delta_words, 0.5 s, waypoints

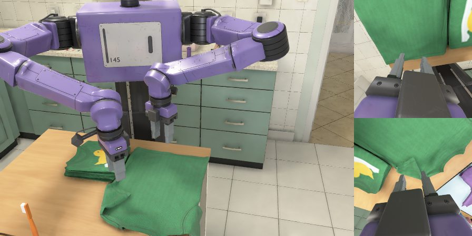R -183 592 745, 2 100 1, 54 0 -84, 42. L -58 588 920, 1 100 0, -79 1 61, 45. Base. Camera 1504, -1 49 87, 100 2 0

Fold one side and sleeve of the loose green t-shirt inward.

R right 13 down 29 away 6 tipnear 1 ccw 16 tipleft 1 L left 93 down 38 away 79 ccw 24 close 3 B500500500
